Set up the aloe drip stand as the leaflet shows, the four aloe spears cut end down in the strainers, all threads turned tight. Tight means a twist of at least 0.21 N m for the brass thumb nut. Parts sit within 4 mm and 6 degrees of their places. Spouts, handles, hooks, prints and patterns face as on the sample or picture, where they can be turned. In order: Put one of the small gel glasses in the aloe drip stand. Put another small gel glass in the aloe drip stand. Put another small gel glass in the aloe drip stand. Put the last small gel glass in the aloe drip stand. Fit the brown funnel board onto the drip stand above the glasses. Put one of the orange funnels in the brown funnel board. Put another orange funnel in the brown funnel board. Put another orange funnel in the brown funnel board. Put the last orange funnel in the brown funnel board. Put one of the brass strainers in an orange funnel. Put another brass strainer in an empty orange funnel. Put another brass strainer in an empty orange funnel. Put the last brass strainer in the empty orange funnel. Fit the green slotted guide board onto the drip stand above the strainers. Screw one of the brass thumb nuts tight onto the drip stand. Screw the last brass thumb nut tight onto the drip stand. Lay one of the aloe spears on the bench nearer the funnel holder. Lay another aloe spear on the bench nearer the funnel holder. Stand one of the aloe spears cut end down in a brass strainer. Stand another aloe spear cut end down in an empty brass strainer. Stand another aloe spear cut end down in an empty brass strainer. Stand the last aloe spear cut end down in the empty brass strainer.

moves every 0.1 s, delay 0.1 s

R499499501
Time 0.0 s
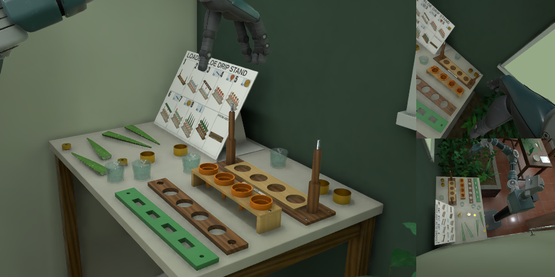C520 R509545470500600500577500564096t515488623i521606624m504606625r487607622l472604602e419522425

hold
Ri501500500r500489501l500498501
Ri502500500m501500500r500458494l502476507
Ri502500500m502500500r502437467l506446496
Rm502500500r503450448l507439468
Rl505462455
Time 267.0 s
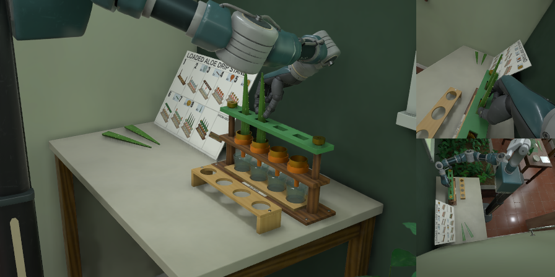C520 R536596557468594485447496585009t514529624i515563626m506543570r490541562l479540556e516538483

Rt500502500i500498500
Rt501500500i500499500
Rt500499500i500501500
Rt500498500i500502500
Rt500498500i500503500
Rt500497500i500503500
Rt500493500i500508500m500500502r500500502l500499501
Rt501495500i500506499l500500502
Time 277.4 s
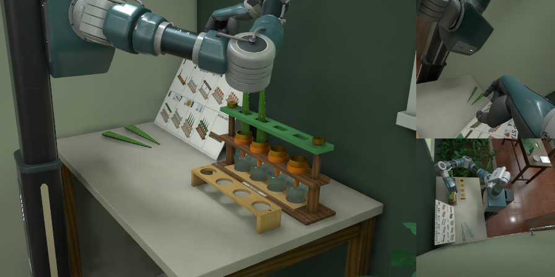C520 R504559581471595513414468540022t515521625i515573625m506543574r490540566l479539560e520552497

R468531522513486499500
R468531522513486500500e497523518
R468531522513485500500
R468532522512486500500
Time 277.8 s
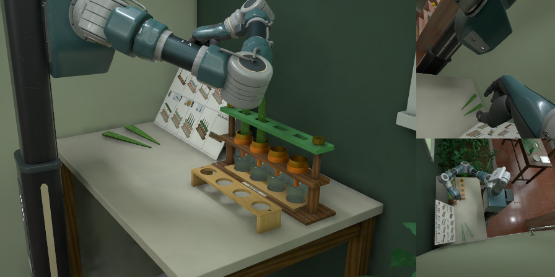C520 R490572591467591524408463514022t515521625i515573625m506543574r490540566l479539560e519563505

R468532523512486500500
R468532523513486499500
R468531523513486499500
R468531522512486499500
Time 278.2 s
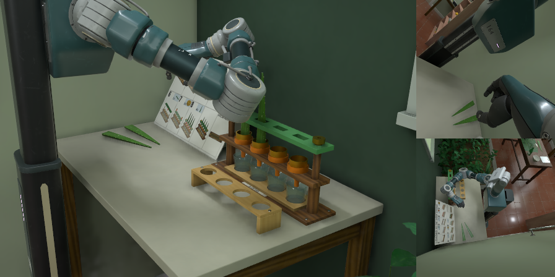C520 R478585600462587532408463490022t515521625i515573625m506543574r490540566l479539560e516575515

R469532522512486499500e488520526
R469532523513486500500e487518526
R469532523513486500500
R469531523513486499500
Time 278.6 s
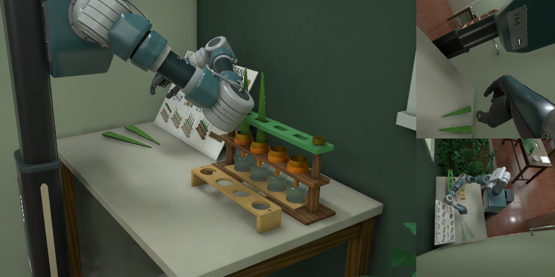C520 R463600612454579540413469461022t515521625i515573625m506543574r490540566l479539560e510584527

R468531523512486499500
R468532523512486499500
R469532523513486499500
R469532523513486499500
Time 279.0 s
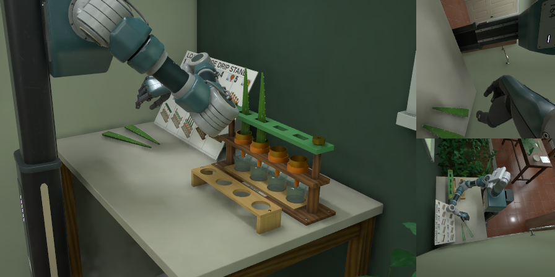C520 R449614622445572543424480438022t515521625i515573625m506543574r490540566l479539560e502592540

R470531522512486499500
R471531521512487500500
R477531517509490500500e483504524
R484530511506493499500
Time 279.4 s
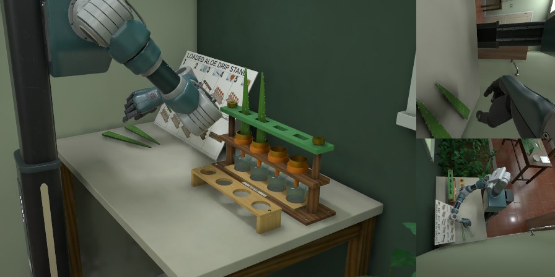C520 R436627632436564544439493421022t515521625i515573625m506543574r490540566l479539560e492596553

R492524506504496499500
R497516502
R499507500
R499502499
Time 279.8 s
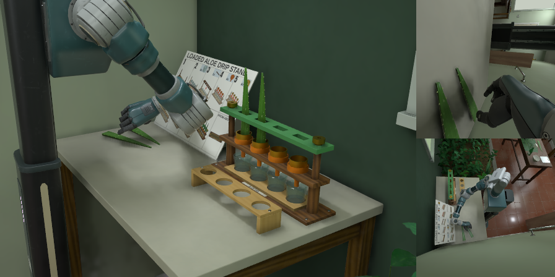C520 R431637635434561543445498417022t515521625i515573625m506543574r490540566l479539560e488598558

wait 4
R500500500
hold
R500500500
hold
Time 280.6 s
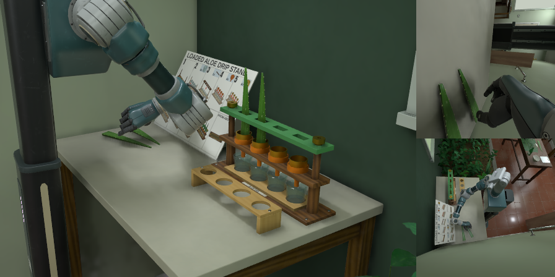C520 R432638635434561543445499417022t515521625i515573625m506543574r490540566l479539560e487598558

hold
R500503501
R500507503e503496505
R500512503e505493507
R500515503e504493507
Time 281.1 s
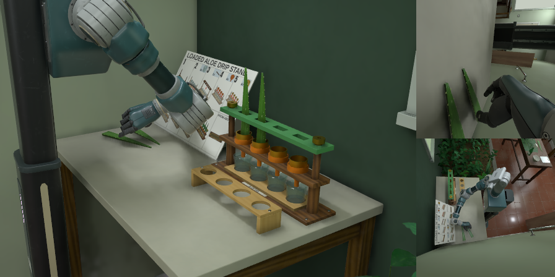C520 R432641636434561543445499417022t515521625i515573625m506543574r490540566l479539560e488597559

R500513501e502495505
R500509500e502496503
R499505500e502497502
hold
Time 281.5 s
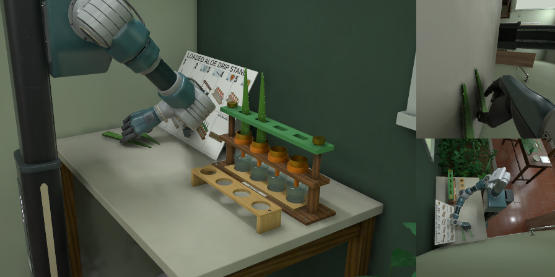C520 R432645637434561543445499417022t514521625i515573625m506543574r490540566l479539560e489595561

Rt502500500
hold
Rt502504500i500498500
Rt502506500i500496500
hold
Rt502506500i500495500
Rt502506500i500495500
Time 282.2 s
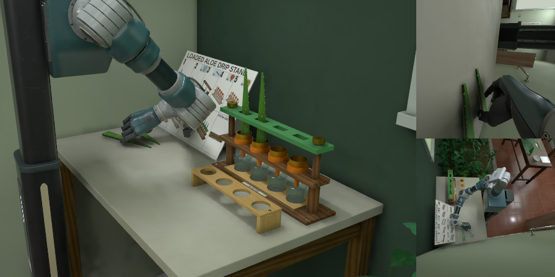C520 R432646637434561543445499417017t514525625i515570625m506543574r490540566l479539560e490594561

Rt501506500i500495500
Rt501506500i500495500
Rt501506500i500494500
Rt501503499i500497499
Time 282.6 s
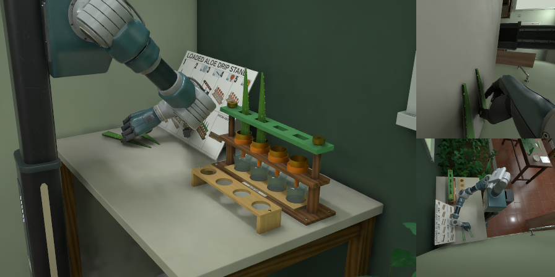C520 R432646637434561543445499417010t513529625i515566626m506543574r490540566l479539560e490594561

Rt502507498i501493498m500500499r500500498l500501499
Rt503510497i502490497m500500497r500500497l500500497
Rt502509497i501491497
Rt502510497i501490497m500500497r500500497l501500497
Rm500500497r500500497
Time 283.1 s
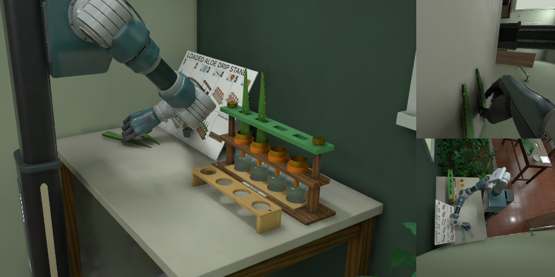C520 R432646637434561543445499417008t514531624i515565625m507544572r490540564l479539558e489595561

Rt502508498i501492498m500500497r500500497l501501498
Rt502509498i501491498m500500497r500500497l500500498
Rm500500497l500500498
R499500500t502508498i501492498m500500497r500501497l500500498
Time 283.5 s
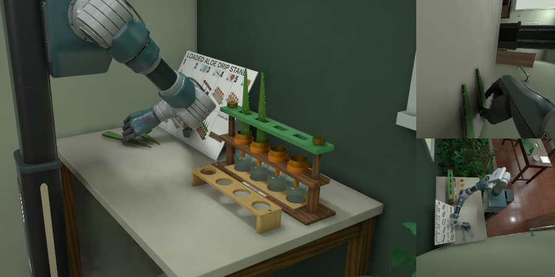C520 R432646637434561543445499417008t514531624i515565625m507544568r490540561l479540555e489595561

R499495500t502507498i501494498m500500497l500501498
R499489500t502506499i501495499m500501498
R499481500t501504499i501496499m500501501r499501500l500501500
R500475500t500504499m500500502r500501501l500500501
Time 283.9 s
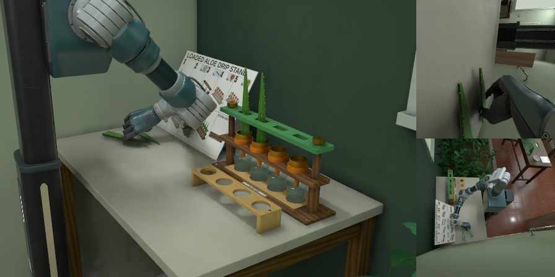C520 R432643637434561543445499417008t515531624i515565625m507544564r490541558l479540552e490594561

R500473500m500500503r500500502l500500502
R499473500i500496499
R499470500t500504499m500500502r500500502l501500502
R500467499500501500500e512489499
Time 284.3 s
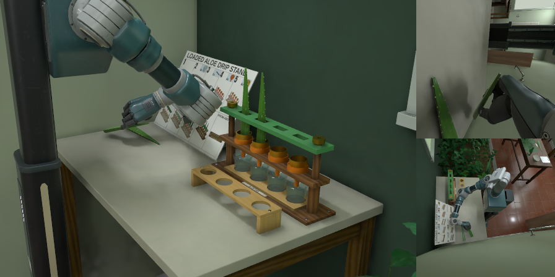C520 R432632637434561543445499417009t515531624i515565625m507544567r490541560l478540554e494592560

R502460497499502500500t499503499m500500502r500500501e515486498
R505453495498503500500e517485496
R510450491496505500500r500499501e519484492
R515450486494507500500i500497499l500499501e521483487
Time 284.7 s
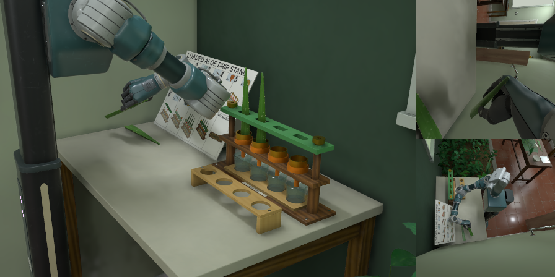C520 R434615636435562544442498418009t514530624i515565625m507544569r490541561l479540555e500586559

R520453481492509501500e522483481
R524458478491511501500e522483476
R528464476489512501500e522483470
R530469474488513500500
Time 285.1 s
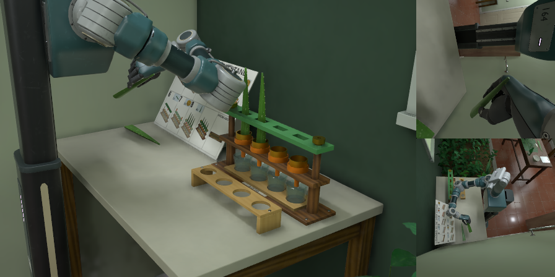C520 R443595628441567545432489428009t514530624i515565625m507544569r490541562l479539556e510578551

R531473473488514500500
R531476473488514500500
R531477473488514500500
R531477474488514500500e512480463
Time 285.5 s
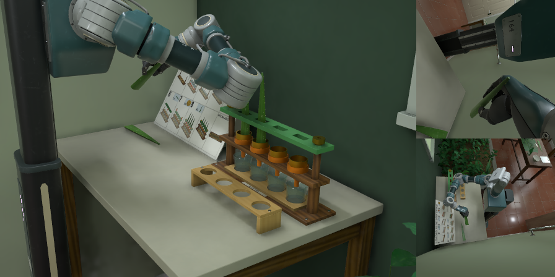C520 R458583616451575544418477447009t514530624i515565625m507544569r490541562l479539556e517571535

R531477474488514500500e510478463
R531477474488514500500e507478464
R531477474488514500500e505478465
R531477474488514500500e503477466
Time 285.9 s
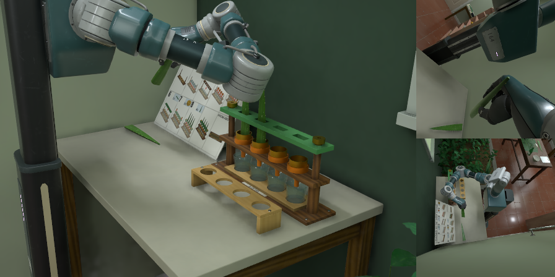C520 R472573604460583539409470470009t514530624i515565625m507544569r490541562l479539556e522562519

R531477474488514500500
R531476475488514500500
R531477475488514500500
R531477475488514500500
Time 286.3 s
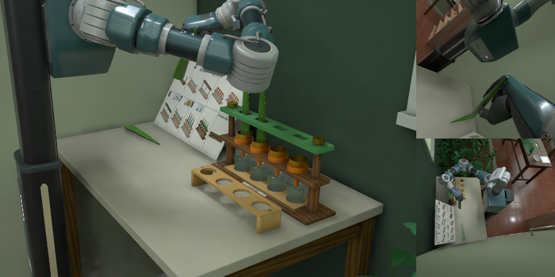C520 R487563591467589532406466496009t514530624i515565625m507544569r490541562l479539556e522553505

R531477474488514500500e495479474
R531477474488514500500e495477477
R531477474488514500500
R531477475487514500500
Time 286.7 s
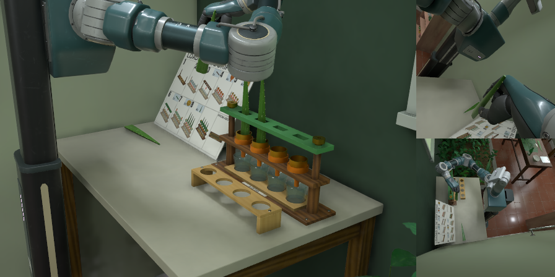C520 R502553579472594522408468523009t514530624i515565625m507544569r490541562l479539556e520544494

R532477475487514499500
R531478475488514499500
R531479475488514499500
R531482474488514500500
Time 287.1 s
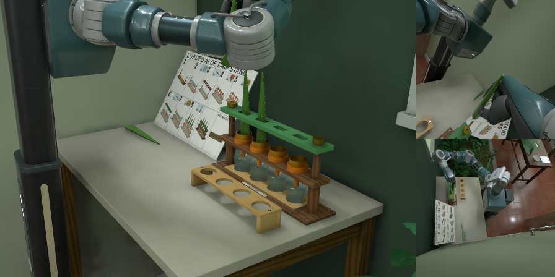C520 R516543567476596510416474547009t514530624i515565625m507544569r490541562l479539556e518537489

R532487474488514500500
R532493475487514500500e497488496
R531502475487514499500
R531513475488514499500
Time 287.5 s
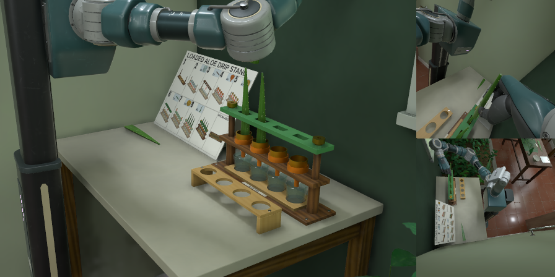C520 R531538555476597497429484568009t514530624i515565625m507544569r490541562l479539556e517532487

R527527478490512499500
R522540482491510500500
R515548488493507500500
R508549493496504499500e496511492
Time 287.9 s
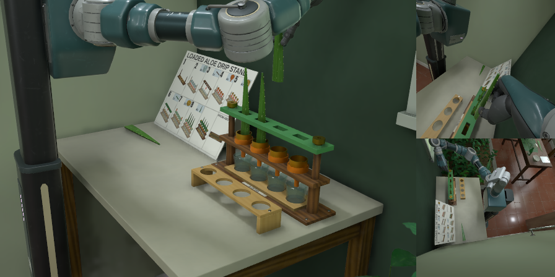C520 R544549545474596487443496582009t514530624i515565625m507544569r490541562l479539556e516533484

R503543496498502499500
R500534498
R499525500
R499516501500500499500
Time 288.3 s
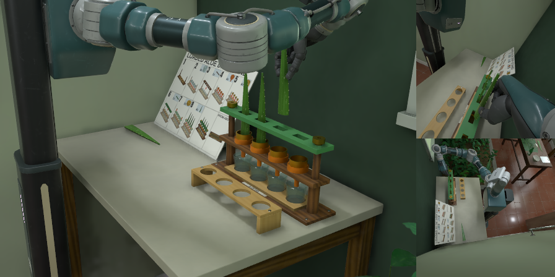C520 R547568542474595484446499584009t514530624i515565625m507544569r490541562l479539556e514538481

R499507501
hold
hold
hold
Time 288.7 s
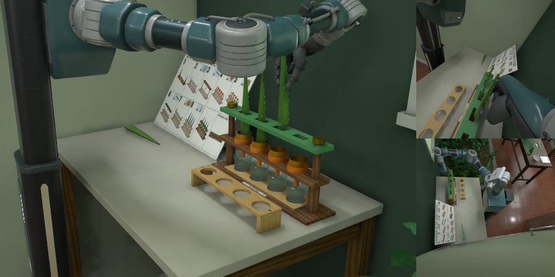C520 R547573542474595484446500584009t514530624i515565625m507544569r490541562l479539556e514540481

hold
R498498501
R497498501
hold
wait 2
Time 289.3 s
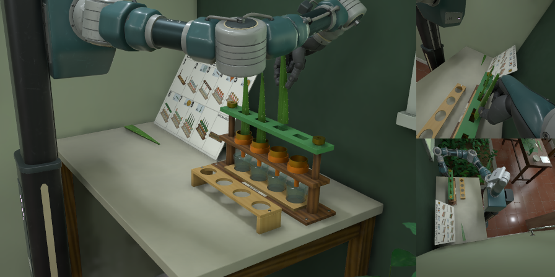C520 R547572542474595484446500584009t514530624i515565625m507544569r490541562l479539556e514540480

R499500500500501501500
R499501499
R498501498500502501500
R498501498500502502500
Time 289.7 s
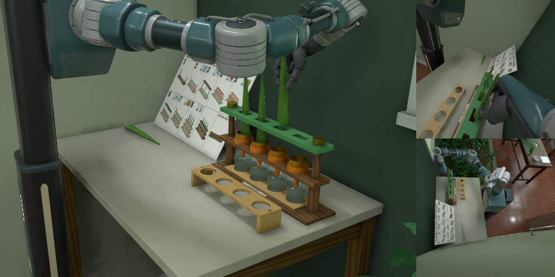C520 R547573542473595484447499585009t514530624i515565625m507544569r490541562l479539556e514540480

R498502498500502502500
R498503498
R498506499500501501500
R498509500
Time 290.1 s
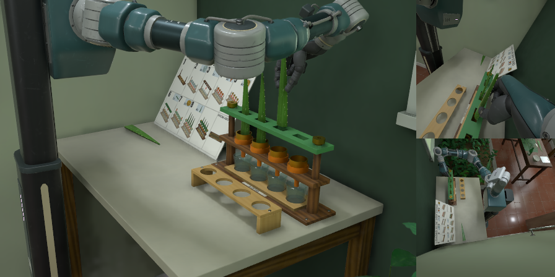C520 R546574541470594485449498586009t514530624i515565625m507544569r490541562l479539556e513540479

R498514501
R498518501
R498522500
R498523500
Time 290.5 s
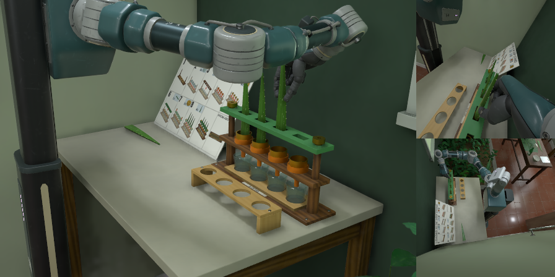C520 R546581541469594485450497586009t514530624i515565625m507544569r490541562l479539556e513543479

R497519501
R498512501
R498506501
hold
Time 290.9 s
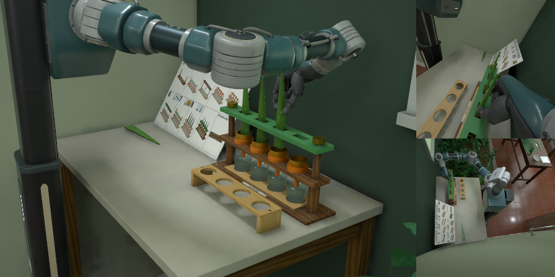C520 R546589541469594485450497586009t514530624i515565625m507544569r490541562l479539556e512545479

hold
hold
hold
R499500500499501500500
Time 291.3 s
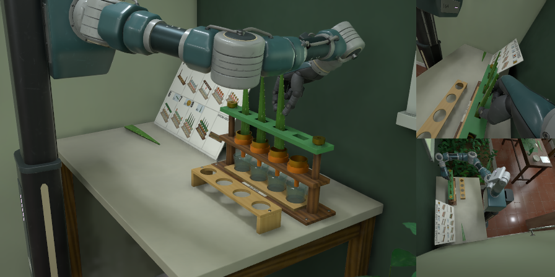C520 R546589541470594485450497586009t514530624i515565625m507544569r490541562l479539556e512545479

R499504500
R498508501500501500500
R498510501
R499510500e501500502
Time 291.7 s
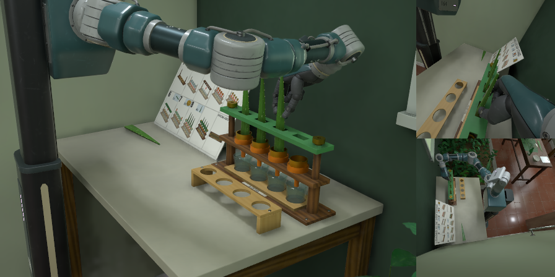C520 R546592541469594485451498587009t514530624i515565625m507544569r490541562l479539556e512546479

R499510500
R499509501
hold
R498501500
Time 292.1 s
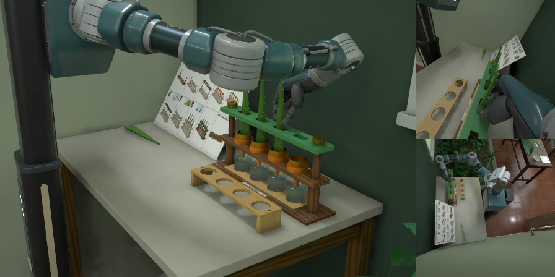C520 R546596541469594485451498587009t514530624i515565625m507544569r490541562l479539556e512547479

hold
hold
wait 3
R499500501
hold
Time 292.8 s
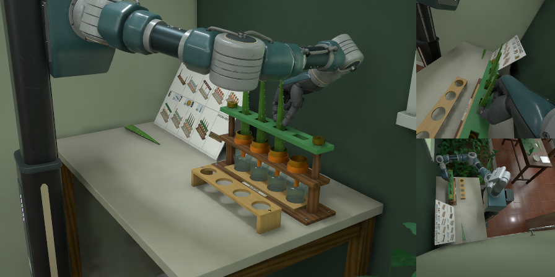C520 R546596541469594485451498587009t514530624i515565625m507544569r490541562l479539556e512547479

hold
R498500500
hold
Rt500501500i500498500
Rt500499500i500499500
Ri500501500
Rt500498500i500502500
Rt500498500i500503500
Rt500497500i500503500
Rt501493500i500505500m500500502r500500502l500500501
